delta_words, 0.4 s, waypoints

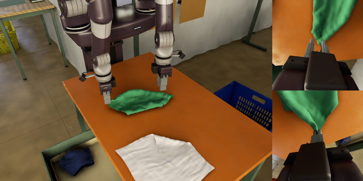R -150 630 733, 0 100 0, 23 -1 -97, 2. L 97 573 761, 0 100 0, -23 0 97, 26. Base. Camera 1481, -2 62 79, 100 3 0

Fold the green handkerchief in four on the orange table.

R down 14 near 20 cw 23 open 1 L left 19 away 23 ccw 12 B500500500
